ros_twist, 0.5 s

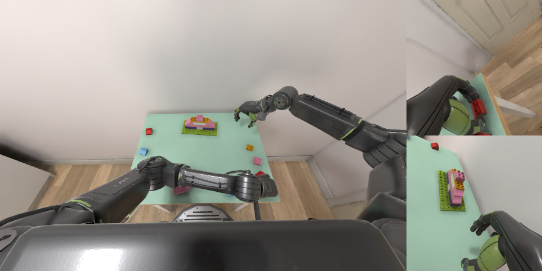R 524 -208 842, 0 -2 -100, 71 70 -2, 54, tips 15 12 125, 24 81 125, 6 81 125, -10 40 66, -21 40 59. L 216 -226 767, 16 2 -99, -10 100 0, 37, tips 15 -21 125, 24 -73 125, 6 -73 125, -10 -40 66, -21 -39 59. Base. Head -1 55. Camera 94 -4 1347, 57 -1 -82, -2 -100 0

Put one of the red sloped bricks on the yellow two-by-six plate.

right_twist: {linear: {x: 0.000, y: 0.000, z: 0.000}, angular: {x: 0.00, y: 0.00, z: 0.00}}
right_gripper: {position: 0.055}
right_thumb: {thumb_x: 0.000, thumb_y: 0.000, thumb_z: 0.000}
right_index: {index_x: 0.000, index_y: 0.000, index_z: 0.000}
right_middle: {middle_x: 0.000, middle_y: 0.000, middle_z: 0.000}
right_ring: {ring_x: 0.000, ring_y: 0.000, ring_z: 0.000}
right_little: {little_x: 0.000, little_y: 0.000, little_z: 0.000}
left_twist: {linear: {x: 0.000, y: 0.000, z: 0.000}, angular: {x: 0.00, y: 0.00, z: 0.00}}
left_gripper: {position: 0.014}
left_thumb: {thumb_x: 0.001, thumb_y: -0.016, thumb_z: -0.003}
left_index: {index_x: 0.000, index_y: 0.009, index_z: 0.000}
left_middle: {middle_x: 0.000, middle_y: 0.009, middle_z: -0.002}
left_ring: {ring_x: 0.000, ring_y: 0.000, ring_z: 0.000}
left_little: {little_x: 0.000, little_y: 0.000, little_z: 0.000}
cmd_vel: {linear: {x: 0.000, y: 0.000}, angular: {z: 0.000}}
head: {pan: 0.00, tilt: 0.00}
